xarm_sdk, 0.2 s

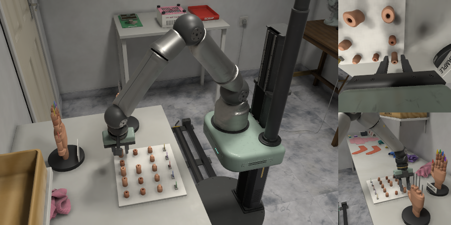R 524 81 35, -1 -31 -95, 100 -4 0, 34. Camera 561 989 841, -20 -79 -58, -97 24 0
arm.set_servo_cartesian([524.5, 80.7, 35.5, -179.8, 18.0, 88.0])
arm.set_gripper_position(263)

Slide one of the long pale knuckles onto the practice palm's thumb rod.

arm.set_servo_cartesian([524.4, 80.8, 35.7, -179.8, 18.0, 88.0])
arm.set_gripper_position(1)
